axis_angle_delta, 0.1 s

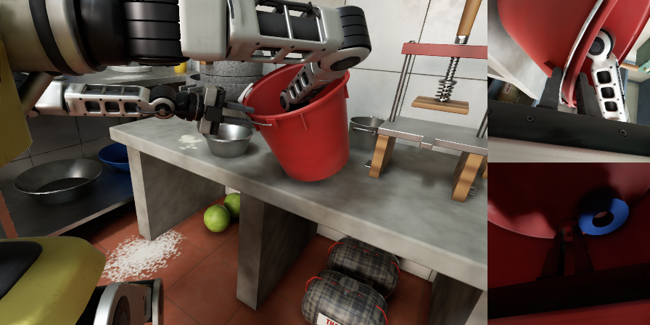R 339 -580 44, -17 -26 -95, -51 -80 31, 13. L 333 -395 207, 10 -98 -19, -1 -19 98, 21. Camera -351 -269 395, 90 -16 -42, -16 -99 3

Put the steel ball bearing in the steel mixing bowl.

right position: 0.1 0.2 0.3; rotation: 0.22 -0.95 -0.21 0.7
left position: -0.1 -0.1 0.0; rotation: -0.17 -0.92 -0.35 0.2; gripper: 1.9
